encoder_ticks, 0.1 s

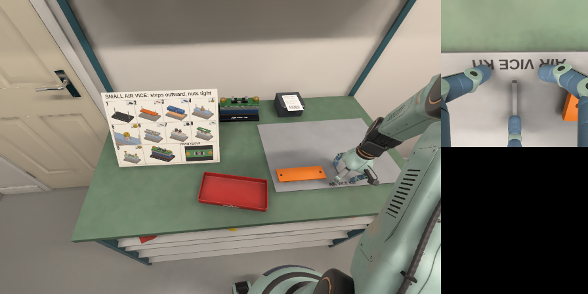R joints 38 40 105 6 32 -102, 385 -309 25, 0 0 -100, 51 86 0, 72, tips 0 -38 147, 33 19 146, -48 28 147. Torso joints 315. Base. Head -5 52. Camera 45 204 700, 61 -5 -79, -9 -100 0
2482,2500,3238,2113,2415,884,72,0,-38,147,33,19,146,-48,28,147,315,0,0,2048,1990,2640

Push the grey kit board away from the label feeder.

2497,2486,3274,2111,2398,869,58,0,-39,146,33,19,146,-29,16,146,315,0,0,2048,1990,2640
